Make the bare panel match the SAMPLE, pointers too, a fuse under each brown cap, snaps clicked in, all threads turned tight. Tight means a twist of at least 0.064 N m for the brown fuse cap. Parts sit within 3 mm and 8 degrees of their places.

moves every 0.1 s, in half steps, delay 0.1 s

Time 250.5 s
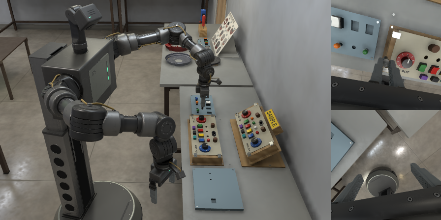C533 R500728455500600500446500416110e444638440 L555743628500600500498500400014e517652673

L507500357
L509500358
L506500361
L507500376
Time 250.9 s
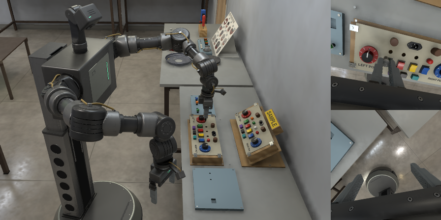C533 R500728455500600500446500416110e444638440 L557743600499600500498500400014e522652648

L504506396
L505520426
L502530454
L503532480
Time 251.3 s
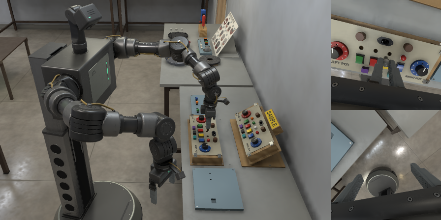C533 R500728455500600500446500416110e444638440 L558745580500600500498500400014e520656626

L502526493
L500514500
hold
hold
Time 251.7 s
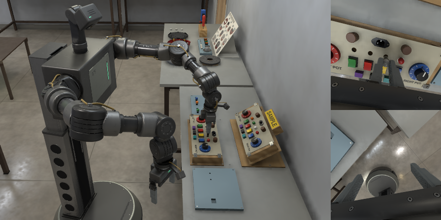C533 R500728455500600500446500416110e444638440 L558750579500600500498500400014e520660622

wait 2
L500502500
L500506500
L500508500
L500508500
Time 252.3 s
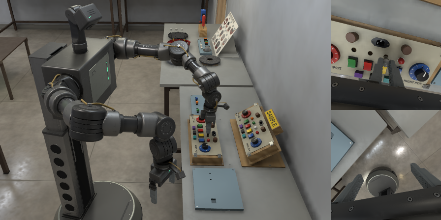C533 R500728455500600500446500416110e444638440 L558750579500600500498500400014e520660622

L500508500
L500510500
L500510500
L500510500
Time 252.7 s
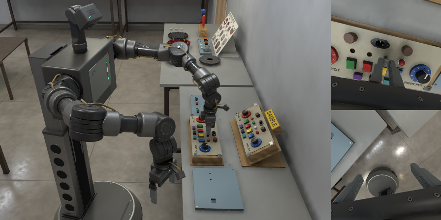C533 R500728455500600500446500416110e444638440 L558752579500600500498500400014e520661622

L499512503
L498514501
L500514500
L500512500
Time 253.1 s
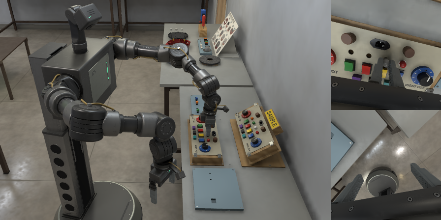C533 R500728455500600500446500416110e444638440 L558755579500600500498500400014e520663622

L500508500
L500506500
hold
hold
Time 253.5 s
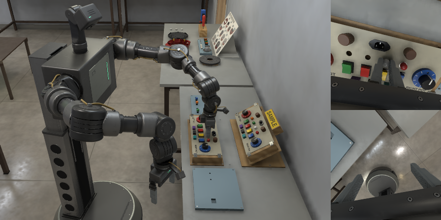C533 R500728455500600500446500416110e444638440 L558756579500600500498500400014e520664621

hold
L500506500
L500514500
L500518500
L500522500
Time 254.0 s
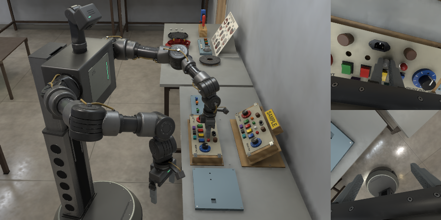C533 R500728455500600500446500416110e444638440 L558757579500600500498500400014e520665621

L500524500
hold
L500520500
L500514500
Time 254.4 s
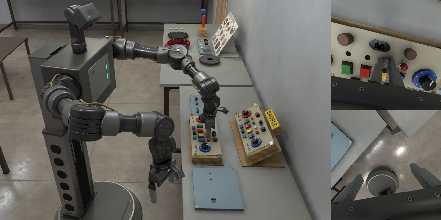C533 R499728455500600500446500416110e444638440 L558757579500600500498500400014e519665621

L500506500
L500498500
L500496500
hold
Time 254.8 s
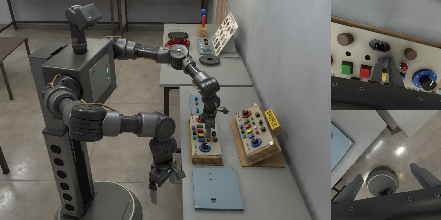C533 R500728455500600500446500416110e444638440 L558757579500600500498500400014e520665621

L500494500
hold
hold
L500500500
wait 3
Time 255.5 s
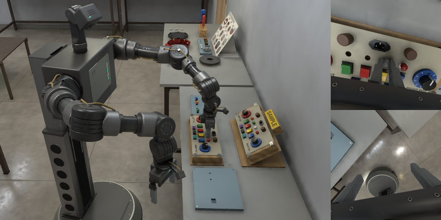C533 R500728455500600500446500416110e444638440 L558757579500600500498500400014e520665621

L500500500500500500500
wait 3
L500500500500500500510
L500500500500500500509
hold
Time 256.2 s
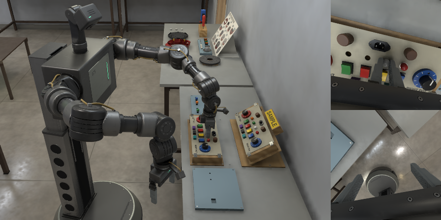C533 R500728455500600500446500416110e444638440 L558757579500600500498500400014e520665622

hold
L500498500
L500486500
L499474503
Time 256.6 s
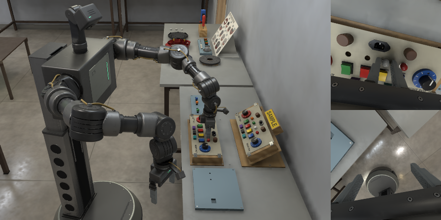C533 R500728455500600500446500416110e444638440 L558757579500600500498500400023e520665622

L498462507
L497460516500500500503
L495472534
L495488555
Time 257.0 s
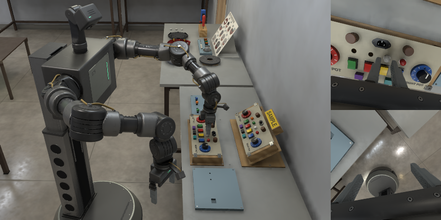C533 R500728455500600500446500416110e444638440 L557751580500600500498500400023e520660624

L493498584
L490500606
L488500624
L487500633
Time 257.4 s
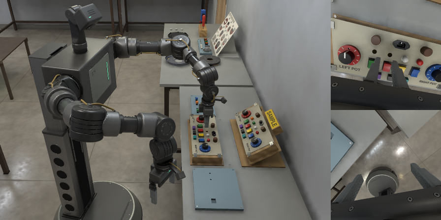C533 R500728455500600500446500416110e444638440 L556749595500600500498500400026e522658641

L485498638
L486500635e476484620
L485500633e471488611
L486500624e467494602
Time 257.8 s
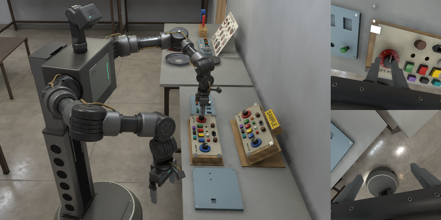C533 R500728455500600500446500416110e444638440 L554749621500600499498499400026e520656666

L488504607e468500586
L490512587e474502561
L494524560e483510536
L496532536e492518518
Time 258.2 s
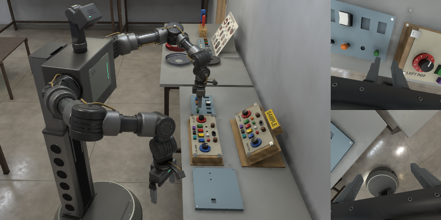C533 R500728456500600500446500416110e444638440 L552750643500600499498499400026e514655684

L499532515
L500524506
L501512502
hold
